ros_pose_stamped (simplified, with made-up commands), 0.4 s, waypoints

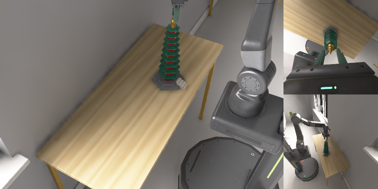R 464 -119 1097, 0 0 -100, 50 -87 0, 38. Base. Camera 59 966 1852, 31 -60 -74, -89 -47 0
pose: {position: {x: 0.4641, y: -0.1189, z: 1.0969}, orientation: {x: 0.966, y: 0.260, z: 0.000, w: 0.001}}
gripper: {position: 0.0384}
base: {forward: 0.0000, left: 0.0000, turn_left: 0.000}

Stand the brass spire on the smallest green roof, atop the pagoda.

pose: {position: {x: 0.4057, y: -0.1474, z: 1.1385}, orientation: {x: 0.966, y: 0.260, z: 0.000, w: 0.001}}
base: {forward: 0.0004, left: 0.0002, turn_left: 0.000}
